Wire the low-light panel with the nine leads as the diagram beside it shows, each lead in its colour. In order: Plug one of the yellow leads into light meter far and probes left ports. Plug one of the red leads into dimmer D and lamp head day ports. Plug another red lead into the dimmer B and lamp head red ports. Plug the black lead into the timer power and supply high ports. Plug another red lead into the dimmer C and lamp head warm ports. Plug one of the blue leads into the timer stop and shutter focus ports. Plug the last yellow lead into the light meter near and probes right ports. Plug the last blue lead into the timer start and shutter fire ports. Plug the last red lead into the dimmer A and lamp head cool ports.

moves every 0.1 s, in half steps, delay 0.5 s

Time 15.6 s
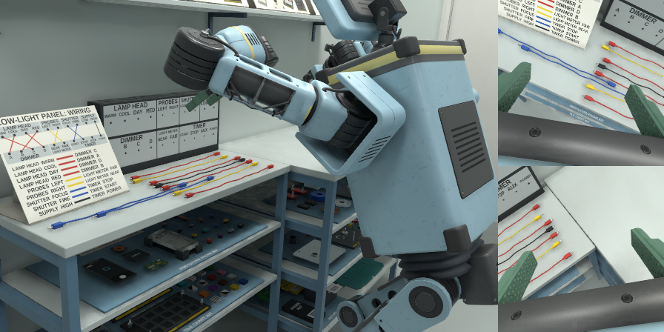C516 R547554673463564567587500549110e628519684 L461553573428564527536500593110e466518490

B542488511
B533491509
B523493506
L504498495 B513496503
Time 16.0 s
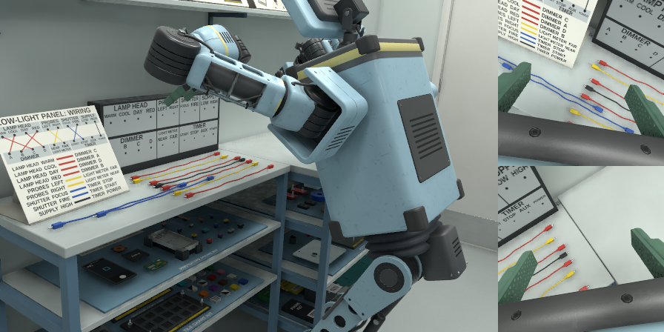C516 R525554695459564565585500553110e606519708 L443554590427564524531500595110e453518507

hold
hold
hold
hold
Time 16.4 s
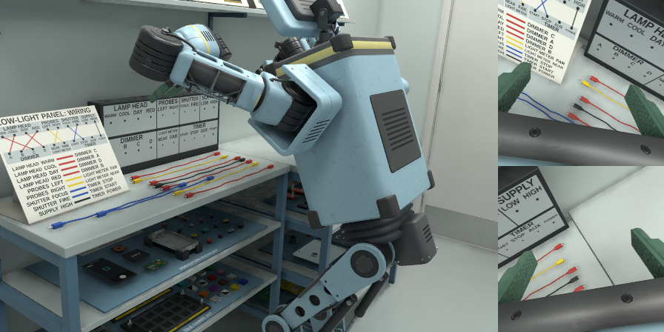C516 R510554708457565563583500556110e592519721 L432554600426564521528500596110e445518516

hold
hold
hold
hold
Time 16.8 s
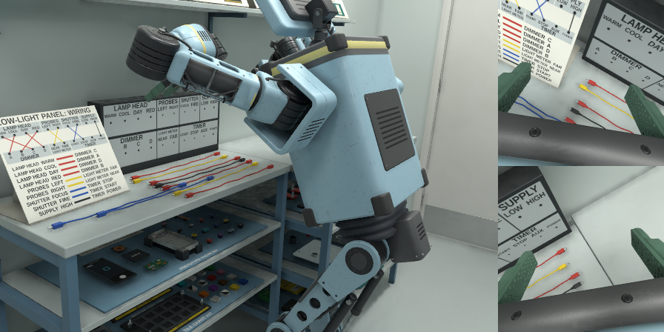C516 R509553708457564563583500556110e592519722 L431553601426564521528500596110e445518517

R494510499500506500460 L497510502500494500460
R487522499500512500460 L493522507500488497460
R478538496500522500460 L487538512501478494460
R472552496498530501460 L481550514503470493460
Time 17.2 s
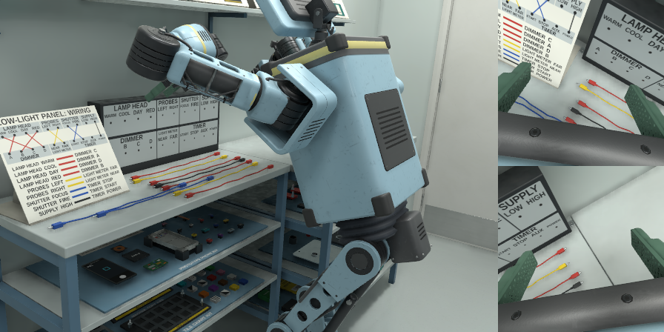C516 R509554709457564563583500556110e592519722 L431553601426564521528500596110e445518517

R466560495497536500460e409500484 L480558517503466493460
R466562495499538498470e403486469 L481560519503464493500
R467560492500538500500e409480463 L481562519501462494500
R467560492498536501500e411486456 L482564516501462492500
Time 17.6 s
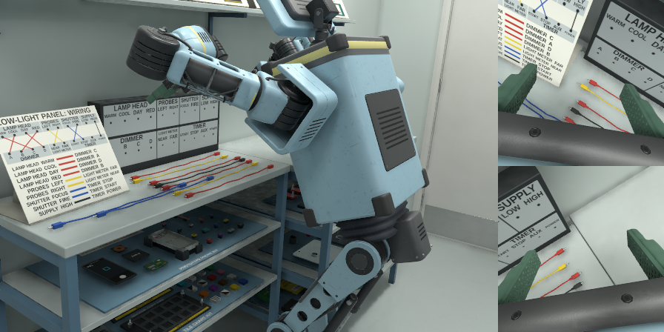C516 R508556708460564565585500552095e588519722 L430556602426565518523500597090e444518519

R467562492498536501500e417496457 L484560519501464492500e497508561
R467562492498538501500e419518460 L483562517501464492500e500504562
R467562492498538501500e422522458 L482560520503464493500e498522558
R467562492497536500500e428528456 L482562520503464493500e498536556
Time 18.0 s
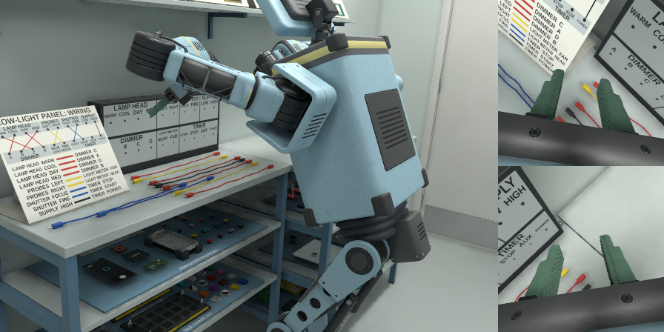C516 R500570707481565574597500525036e563517716 L426570606428569498494497600036e439523537

R466562490497536500500e435544461 L484562519503464493500e499542553
R467562489498536501500e440556465 L484560519503464493500e502540550
R469562491498536501500e446560463 L485564521503464493500
R469564495498536501500 L482564520503466493500
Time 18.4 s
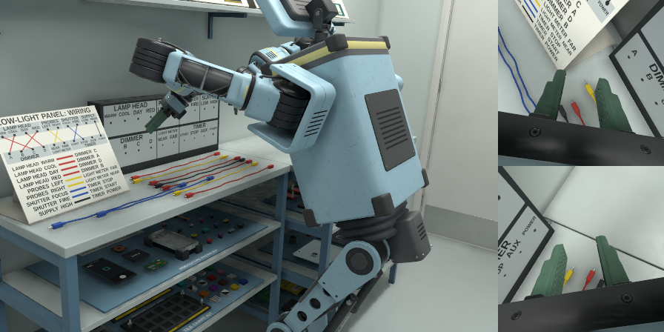C516 R493583706503566575600501496036e545519706 L422584610436573479466498594036e439526550

R471566501498534501500 L480564520502468496500
R476568508500530500500 L480568517502470499500
R481556511500522500500 L483554515500476500500
R485542511501516502500 L487540509500484500500
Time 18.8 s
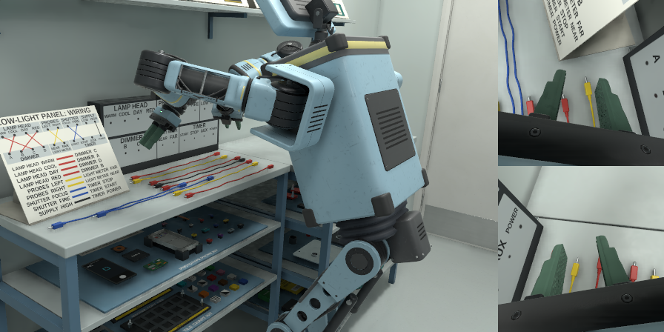C516 R485597704524566571595500468036e531531698 L418598614448577463441499581036e439535562

R493522507501508502500 L494520505
R498508501
hold
hold
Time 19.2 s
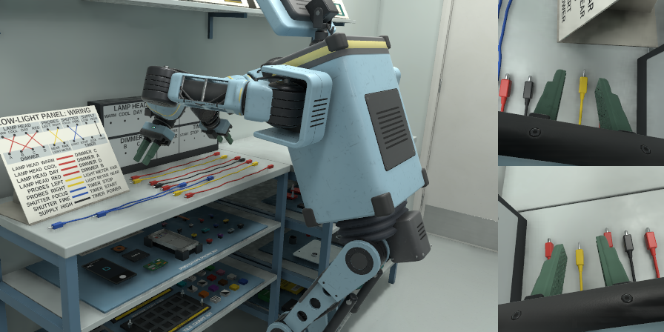C516 R479612704541567562583499445036e523545689 L414612618461579452423500564036e442546572

R501506504500500500487 L499510498500500500485
R503516508 L498518497
R503526508498502501500 L498526497
R503528508 L496530498501500502500
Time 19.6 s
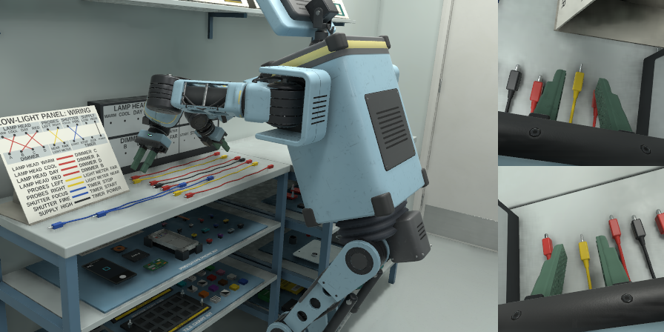C516 R478616705545567560580500440036e522548687 L413616619463579450420500560036e442548574

R504526505 L499528498
R501522502 L499524498
R500516500 L500516500
R500508500 L500508500
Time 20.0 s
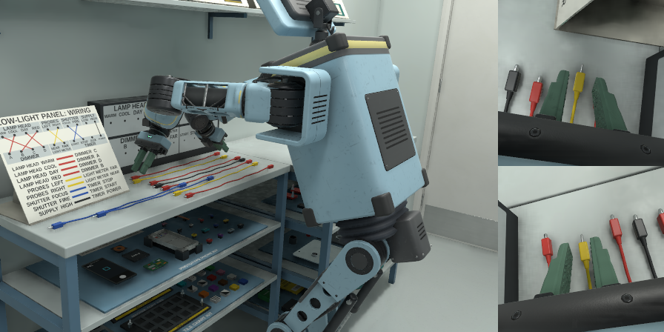C516 R478619706544567560580500440023e522551688 L412618619463579450420500560021e442550574

hold
R499502498500500500477 L500502500500500500479
hold
R498502501
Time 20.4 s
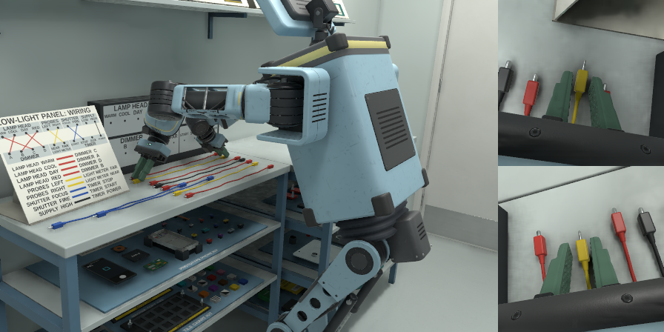C516 R479624707545567559580500440023e522554687 L412624619463579451420499560021e443553574

hold
hold
hold
hold
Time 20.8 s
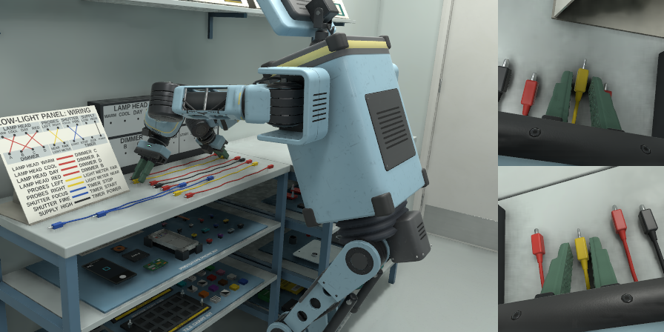C516 R479624707545567559580500440012e522554687 L412625619463579451420499560021e443553574

hold
hold
hold
R498494501 L498496501
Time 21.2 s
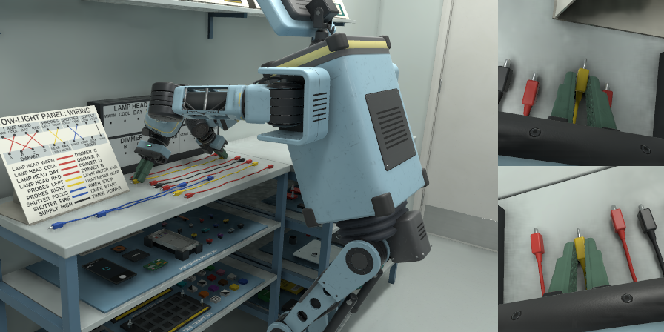C516 R479624707545567559580500440011e522554687 L412625618463579451420500560011e443553574

R497486500500498500500e498482501 L498486501502502499500
R498474497500494500500 L503472500502506499500e493476490
R499466491500488500500 L506462501500510500500e495468489
R498462487500480500500 L511458502500520500500
R495462484500472500500 L514456502499528498500
R493464480500466500500 L516456501499532498500
R494464477500464500500 L516454501500536500500
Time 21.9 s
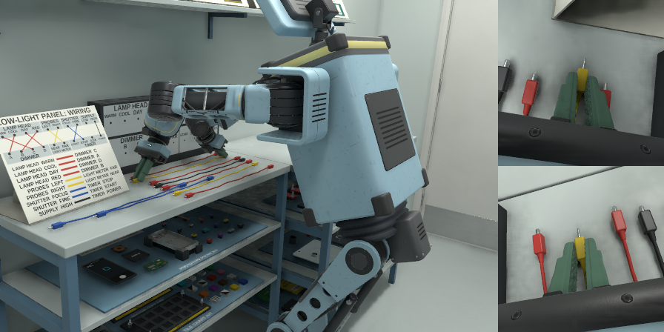C516 R478622707544567560581500441011e522551688 L412623619462579452421500561011e442551573

R494466477502462499500 L516454501500536500500
R495464479502462499500 L516456501500536500500
R494464477500462500500 L517456503500536500500
R490466475499464498500e515458507 L517458503499536498500e498462470
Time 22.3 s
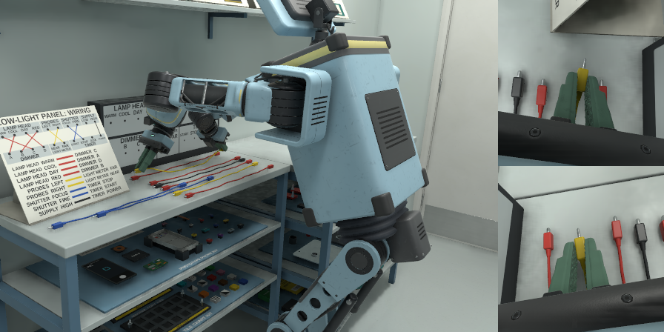C516 R478614704532567567590500456011e525542691 L415613619455579458432500574011e440543568

R484472475499464498500e508466501 L513460508499536498500
R476478470500462500500e506472498 L511464512500536500500
R465484466500462500500 L509470519500536500500
R457486465500462500500 L505472524500536500500
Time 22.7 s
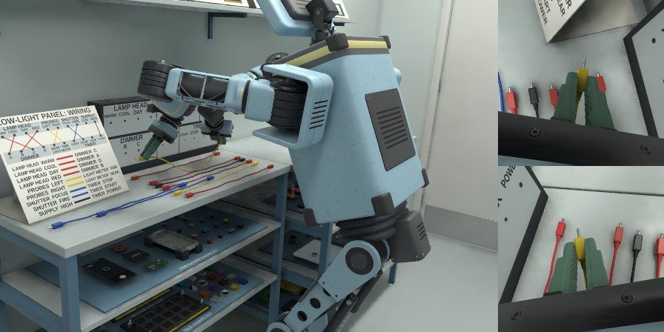C516 R476606699512567574599500484011e528533694 L418603619445579473456500590011e439536560

R456494463500462500500 L505478524499538498500
R455492461501462502500 L505472524502538499500
R456492460500462500500 L506472523502538499500
R456490460500462500500 L506474523500538500500
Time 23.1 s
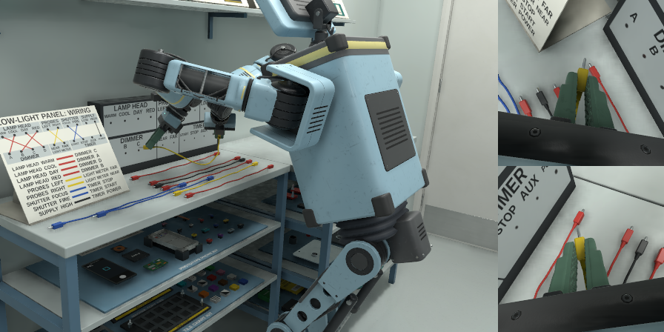C516 R472600693490567574599500513011e529526694 L421594621440579489482500598011e439529554

R456490460500462500500 L508476524500538500500
R457494462500462500500e498492494 L508474524500536500500
R457500472500466500500e498492494 L505472524500534500500
R458508483500470500500e500504503 L500470524503530500500e502488486
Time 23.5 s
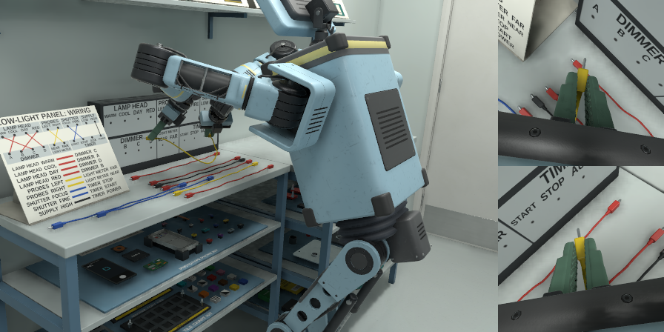C516 R462599684470567568591500541011e528525692 L422589627440579507511500599011e438527549

R461520504500476500500e500518510 L492468526503524500500e503486493
R463532517498482501500e501526512 L488466528500518500500e504486499
R466540525498484501500 L487468527500514500500
R469536525500486500500 L489468523500512500500
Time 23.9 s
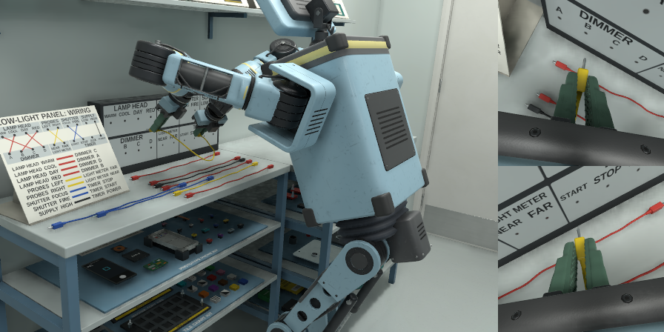C516 R452597676452567556576500565011e528523690 L424583632444579523539501592011e439525544

R479526518500490500500 L492478516500510500500
R487514509501494502500 L494486509
R495506504
hold
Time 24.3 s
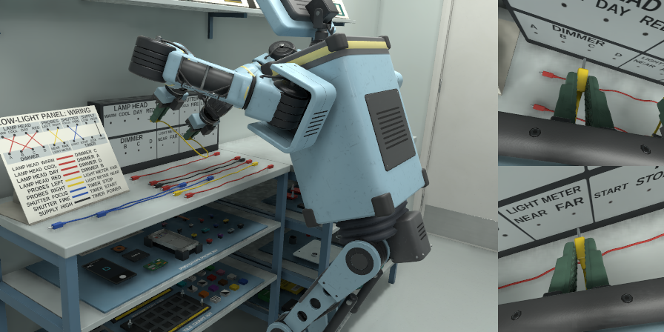C516 R444602677443567547564500577011e528528692 L422576638448579533554500584011e439522544

R500500500
L500500500
hold
R497500502
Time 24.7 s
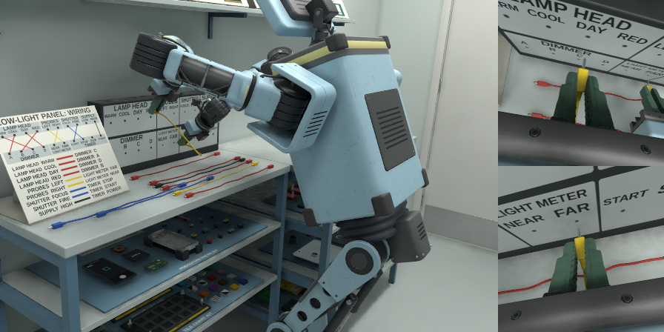C516 R439607680440567544558500581011e527532693 L421571641450579536559500581011e440521544

R494500505
R491500504
R491500504
R492500506
R492500506
R492500506
